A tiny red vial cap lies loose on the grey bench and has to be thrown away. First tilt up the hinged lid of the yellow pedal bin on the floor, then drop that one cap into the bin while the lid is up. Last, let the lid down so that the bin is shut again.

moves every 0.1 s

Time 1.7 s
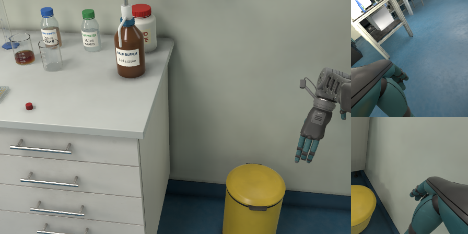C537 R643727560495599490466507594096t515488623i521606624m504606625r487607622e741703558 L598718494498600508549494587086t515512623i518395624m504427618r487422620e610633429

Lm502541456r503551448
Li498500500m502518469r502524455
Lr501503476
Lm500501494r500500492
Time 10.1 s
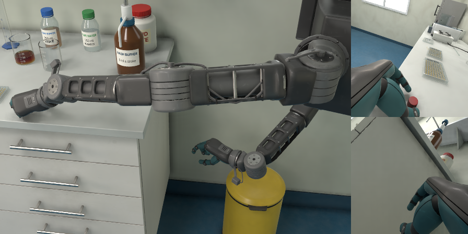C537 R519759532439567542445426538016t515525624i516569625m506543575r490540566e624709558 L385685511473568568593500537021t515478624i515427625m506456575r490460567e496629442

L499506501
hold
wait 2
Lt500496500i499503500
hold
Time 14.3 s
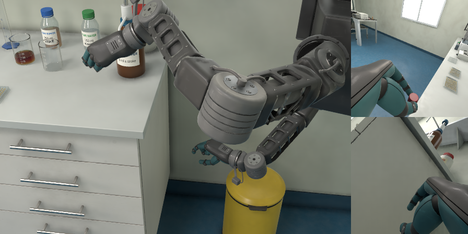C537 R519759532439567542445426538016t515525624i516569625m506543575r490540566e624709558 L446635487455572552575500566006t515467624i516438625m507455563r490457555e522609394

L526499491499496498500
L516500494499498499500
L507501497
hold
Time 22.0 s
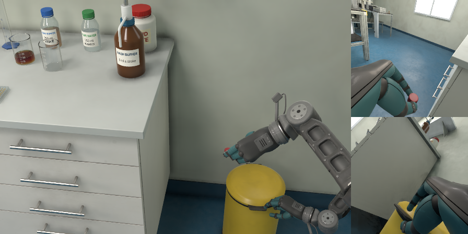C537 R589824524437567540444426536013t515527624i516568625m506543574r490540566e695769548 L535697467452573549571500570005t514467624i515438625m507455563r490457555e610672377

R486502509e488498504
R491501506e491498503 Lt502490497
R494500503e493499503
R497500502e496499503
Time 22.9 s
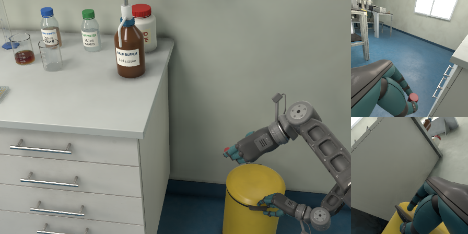C537 R584825527438567540444426537014t515526624i515568626m506543574r490540566e690768550 L535697467452573549571500570005t515467624i515438625m507455563r490457555e610672377

Ri500494500
Rt500499500i501493500
Rt500499500i501494500
Ri501493500
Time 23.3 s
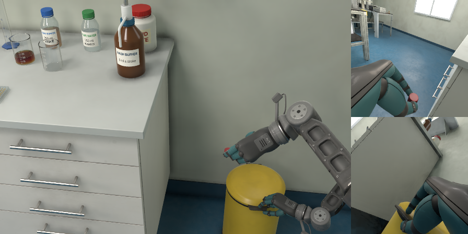C537 R585825527438567540444426537008t515528625i516559626m506543575r490540566e690768550 L535697467452573549571500570005t515467624i515438625m507455563r490457555e610672377

Ri501493500
Rt500502500i500495500
Rt500507499i500495498m500500499r500500499
Rt501512497i501492496m500500497r500500497
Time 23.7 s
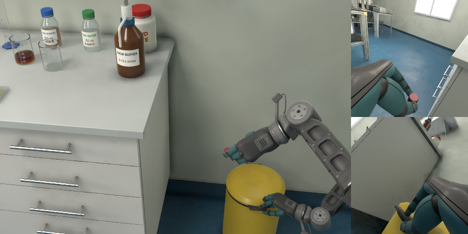C537 R584824527437567540444426537006t515528625i516555627m506543574r490540566e690768550 L535697467452573549571500570005t515467624i515438625m507455563r490457555e610672377

Rt501514496i502489495
Rt501512496m500500497r500500497
Rt500512497i502487496m500500497r500500497
Rm500500497r500500497
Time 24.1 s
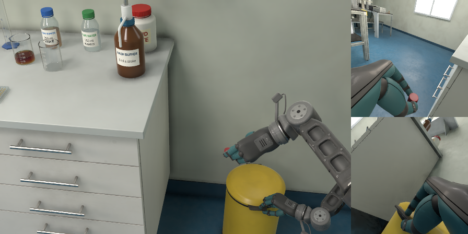C537 R584825528437567540444426536003t515531624i516555626m506543571r490540562e690768550 L535697467452573549571500570005t515467624i515438625m507455563r490457555e610672377

Rm500500497r500500497
R500499500
R500494501498501501500m500500497r500501497
R500486501495502502500
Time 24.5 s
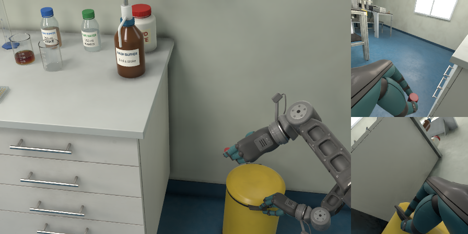C537 R584824528437567540445425537004t515530625i516554626m506543567r490541559e691768550 L535697467452573549571500570005t515467624i515438625m507455563r490457555e610672377

R501476503491502503500m500500497r500501498
R501467505488503505500
R501460509486504507500m500501498r500501498e515503516
R501456512484505507500e515502517
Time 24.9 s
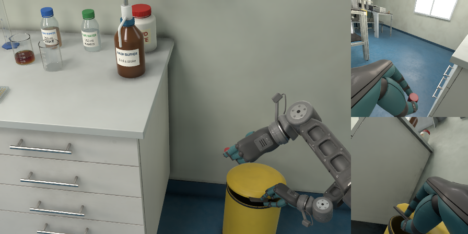C537 R585811529434567532452429551003t515531624i516553626m506544564r490542557e696769555 L535697467452573549571500570005t515467624i515438625m507455563r490457555e610672377

R501454517484506507500t502513497i502490496m500501498r500501499e516501515
R502453520483506507500e515501512
R502456524483507506500e514500511
R501457527483507506500 L500501501
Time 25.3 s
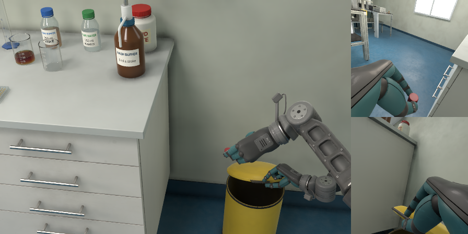C537 R586792537429567522464439571001t514532624i517552625m506545563r490543556e703770561 L535697467452573549571500570005t515467624i515438625m507455563r490457555e610672377

R501459530484507505500 L503506508
R502461533484508505500 L508514517500501500500
R502464537483508504500 L513522526
R502467539483508503500t503511497i501490497 L516529532500502500500
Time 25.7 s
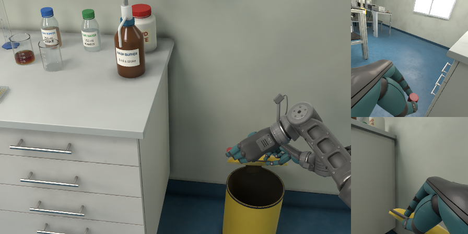C537 R587776550427567514476456587000t514534624i517551625m506545563r490543556e708769564 L539702473453573549572500569005t516467624i515438625m507455563r490457555e607671380

R502470542483508502500e504499510 L518533536500502500500
R502473545483508502500 L519535538500502500500e476491531
R502476547483508501500 L519535538500502500500e475492536
R502480547484508501500 L518536538500502500500e475494537
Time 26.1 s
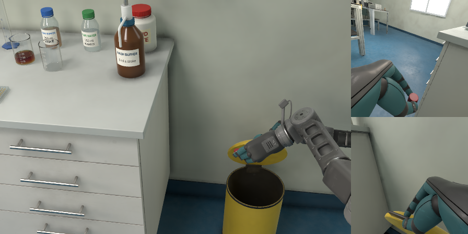C537 R589765568426567505487478597000t514534624i517550625m506545562r490543556e709769568 L547716488454573551574500567006t516467624i515438625m507455563r490457555e597668392

R502485542486507500500t505511496 L517537537500502500500e475499541
R501490536488505500500 L517538536500502500500e476504544
R501493529490504499500 L518538536501502500500e478507547
R500495522493503499500 L518539535501502500500e480512547
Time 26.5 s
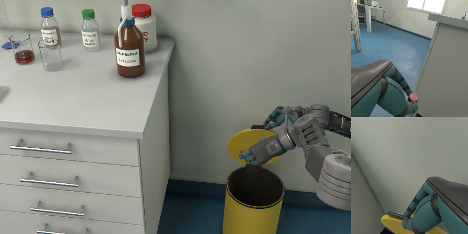C537 R591761583426568499495496600000t514535623i517551625m506545562r490543556e709769571 L555732504456573552576500565006t516467624i515438625m507455563r490457555e587669411

R499497512496502500500 L517539534500502500500
L516541534500502500500
L516541533500502500500
L516542533500502500500
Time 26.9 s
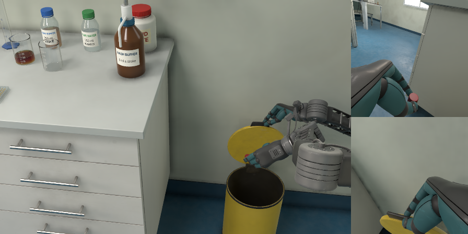C537 R591760586426568498497500600000t515535623i517551625m506545562r490543556e708768571 L562749518457573554578500563006t516467624i515438625m507455563r490457555e581677430

L515542532500502500500
L515543531500502500500
L514544530500502500500
L514545529500502500500
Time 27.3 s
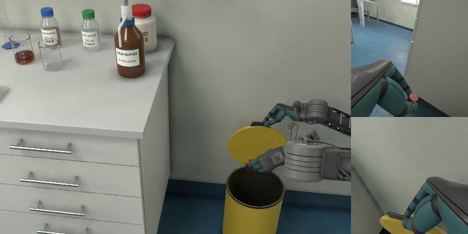C537 R591760586426568498497500600000t515535623i517551625m506545562r490543556e708768571 L569767531458573555579500561006t516467624i515438625m507455563r490457555e581689448

L514546528501503500500
L513546528
L512547526500502500500
Rt505509498 L512548525500502500500
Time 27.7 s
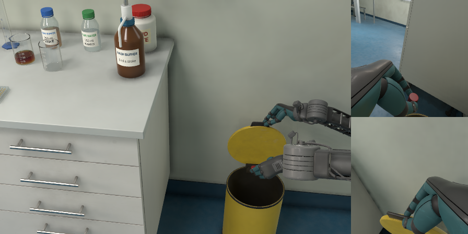C537 R591760586426568498497500600000t515535623i517551625m506545562r490543556e708768571 L575787543460572556581499559006t516467624i515438625m507455563r490457555e585704462

L511549523500503501500
L511550522
Rt504511497i502489496 L510550521500502500500e525540520
L509548519500502500500e527545511
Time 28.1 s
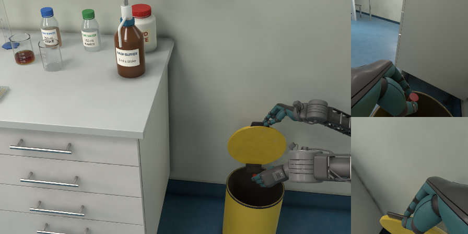C537 R591760586426568498497500600000t516535624i517551625m506545562r490543556e708768571 L581807552461572558583500556006t516467624i515438625m507455563r490457555e595719473

L506543514500502500500e526539508
L504537510e524527511
L502528508e519516512
L502520506500501500500e515511509
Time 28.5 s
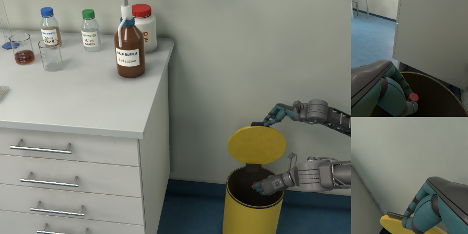C537 R591760586426568498497500600000t516535624i517551625m506545562r490543556e708768571 L583823557462572558584500554006t516467624i515438625m507455563r490457555e605732478

L500511503e508506504
Le502501502
hold
hold
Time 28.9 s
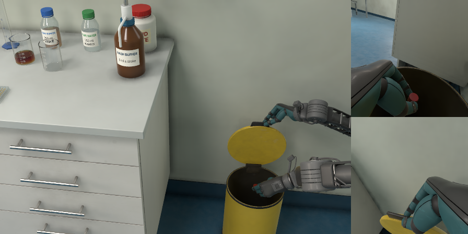C537 R591760586426568498497500600000t516535624i517551625m506545562r490543556e708768571 L584826558463572559584500554006t516467624i515438625m507455563r490457555e607733479

hold
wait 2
L497500500
hold
hold
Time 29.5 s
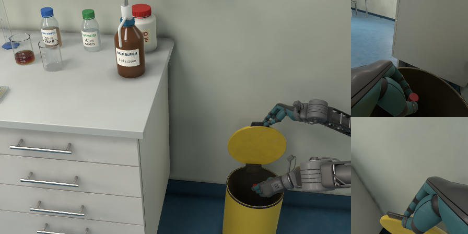C537 R591760586426568498497500600000t516535624i517551625m506545562r490543556e708768571 L583826558463572559584500554006t516467624i515438625m507455563r490457555e607733479

hold
Lt501492498i501508498
Lt500497499i500503499
Lt500501500i500499500
Lt500503500i500497500
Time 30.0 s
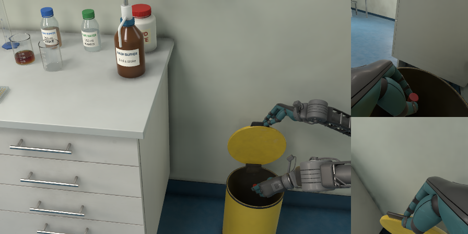C537 R591760586426568498497500600000t516535624i517551625m506545562r490543556e708768571 L583826558463572559584500554007t515468624i515437625m507455563r490457555e607733479

Lt500505500i500495500
Lt500513500i500488500m500502503r500502505
Lt500511500i500491500m500501506r500501505
Lr500501505
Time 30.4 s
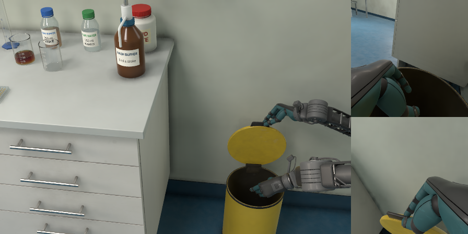C537 R591760586426568498497500600000t516535624i517551625m506545562r490543556e708768571 L583826558463572559584500554022t515479624i515427625m507457566r490459559e607733479

Lm500500506r500501506
Lm500500506
Lr500501504
hold
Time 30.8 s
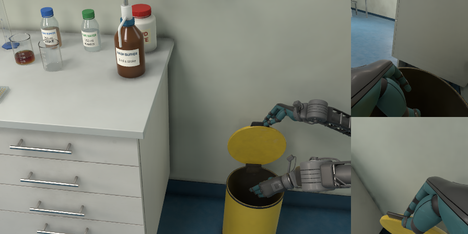C537 R591760586426568498497500600000t516535624i517551625m506545562r490543556e708768571 L583826558463572559584500554025t515481624i515426625m507456573r490460565e607733479

hold
L497489497t500512500i500488500
L495476494500499500500t500515500i500485500e483488488
L492463489e476483482
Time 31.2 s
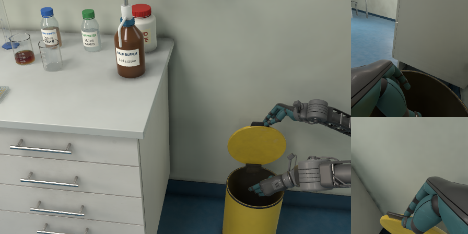C537 R591760586426568498497500600000t516535624i517551625m506545562r490543556e708768571 L583822557462572558584500554039t515490624i515416625m507456574r490460566e603731477

L491456486500498500500e473472482
L490450483e471464482
L489449482500498500500e473463480
L487449479500498500500
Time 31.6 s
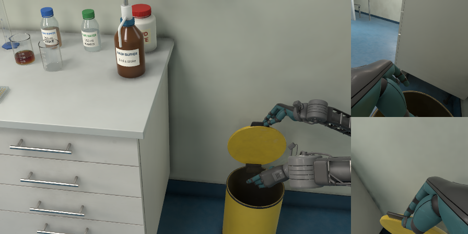C537 R591760586426567498497500600000t516535624i517551625m506545562r490543556e708768571 L579802550461572557583500556048t515496624i515411625m507456574r490460566e592718469

L486450477500498500500
L486450475500498500500
L486451475500498500500
L485452474500498500500
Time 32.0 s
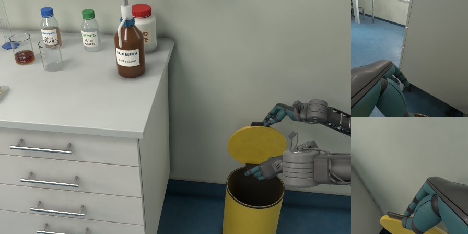C537 R591760586426567498497500600000t516535624i517551625m506545562r490543556e708768571 L574782540460572556581500558048t515496624i515411625m507456574r490460566e584703456

L484453473500498500500
L484454471500497500500
L484455471
L483456470500498500500
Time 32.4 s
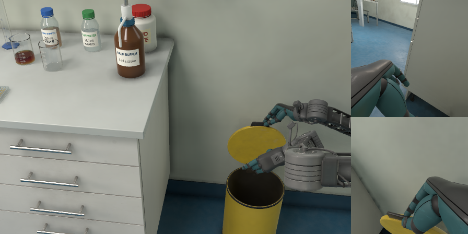C537 R591760586426567498497500600000t516535624i517551625m506545562r490543556e708768571 L568763528458572555579500561048t515496624i515411625m507456574r490460566e580690441

L482457469500498500500
L482457468500498500500
L482458467499498500500
L482459466499498500500
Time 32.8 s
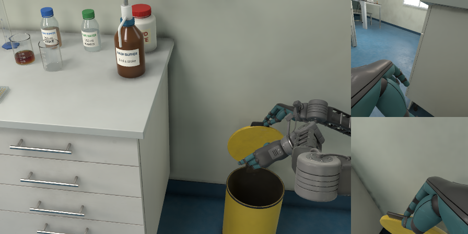C537 R591760586426567498497500600000t516535624i517551625m506545562r490543556e708768571 L560745514457573554578500563048t515496624i515411625m507456574r490460566e582680423

L482459466500498500500
L481460466500498500500
R499499499 L480461465500497500500e520486459
R498500493502499500500 L480461464e523490460
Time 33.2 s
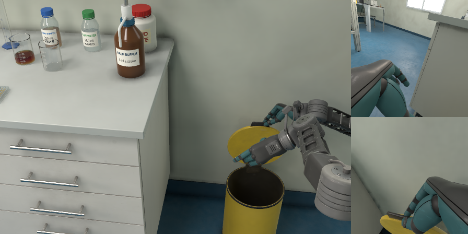C537 R591760586426567498497500600000t516535624i517551625m506545562r490543556e709768571 L553728500455573552576499565048t515496624i515411625m507456574r490460566e589673404

R497501485505498500500 L480462463500498500500e524498459
R497504474509497501500 L481463463500498500500
R496507465511495501500 L480463462499498500500
R495512458514494500500 L480465462499498500500
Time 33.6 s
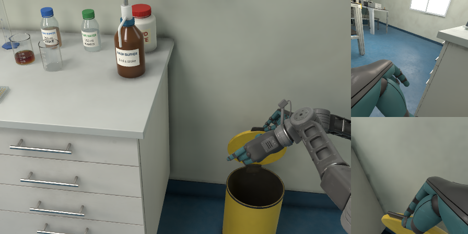C537 R590762576426567502492489599000t516535624i517551625m506545562r490543556e709768569 L544713485454573551574499568048t515496624i515411625m507456574r490460566e599673388

R495516454516493500500 L480467464500498500500
R495520453516492500500 L482471468500498501500
R495524455516492499500 L485475472500498501500
R495527458516492498500 L489482479
